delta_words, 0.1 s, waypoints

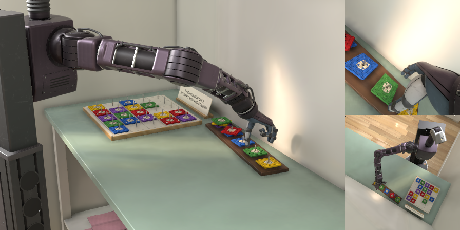R 260 655 1557, 0 100 0, 92 0 39, 69, tips 12 -2 104, 20 80 105, 5 80 105, -8 34 56, -18 33 50. Base. Camera 717, 0 34 94, 100 1 0

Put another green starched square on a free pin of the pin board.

R down 36 tipaway 0 open 1t500499500i500501500m500500500r500500500l500500499 B500500500
